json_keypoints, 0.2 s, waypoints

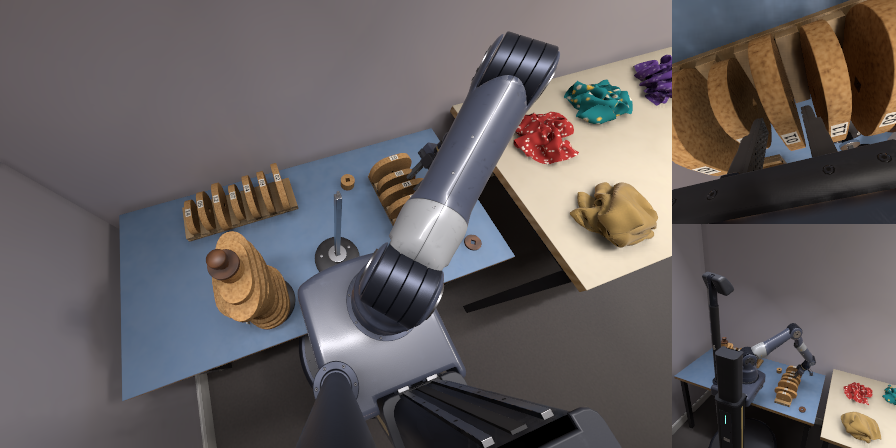R 394 -279 117, -1 50 -86, -100 -2 0, 39. Base. Camera -1 132 876, 40 -14 -91, -33 -94 0
{"arm": {"points": [395.1, -339.1, 220.7, 423.2, -278.2, 116.9, 364.2, -279.3, 117.0]}, "base": [0.0, 0.0, 0.000]}

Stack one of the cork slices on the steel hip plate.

{"arm": {"points": [394.5, -335.3, 215.9, 422.6, -275.3, 111.6, 363.6, -276.9, 111.5]}}
